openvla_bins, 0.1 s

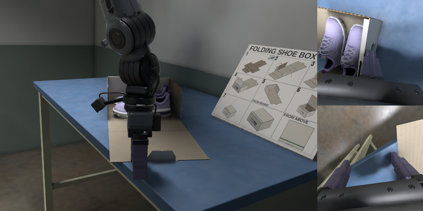R -45 130 675, -2 99 14, -12 -15 98, 94. L -129 -114 1228, 0 100 -8, -17 8 98, 0. Base. Camera 328, 5 -96 -26

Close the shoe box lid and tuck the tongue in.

128 128 131 128 128 128 254 128 128 128 128 128 128 4 128 128 128
